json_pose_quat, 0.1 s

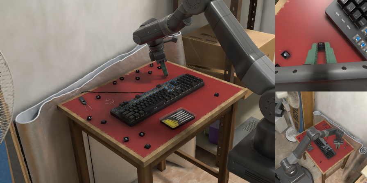R 661 -126 30, -18 -21 -96, -76 66 0, 17. Base. Camera -246 918 710, 63 -60 -49, -71 -71 -5
{"arm": {"position": [0.661, -0.126, 0.030], "rotation": [0.129, 0.411, -0.901, 0.058], "gripper": 0.017}, "base": [0.000, 0.000, 0.000]}

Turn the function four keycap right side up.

{"arm": {"position": [0.656, -0.119, 0.025], "rotation": [0.265, 0.398, -0.871, 0.118], "gripper": 0.015}}
